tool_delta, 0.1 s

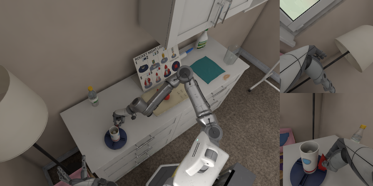R -129 1229 558, -18 90 -39, -96 -7 29, 0, tips 17 41 134, 18 57 135, 7 48 68, -11 47 60. L -318 1014 253, -49 -5 87, 87 3 49, 104, tips 9 10 133, 25 -112 135, 7 -113 135, -11 -113 131. Base. Camera 1333, 2 83 56, 100 -2 0

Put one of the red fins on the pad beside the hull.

R500500501500498500500t504532484i507467481m500500500r500500500 L500500500500500500500 B500500500
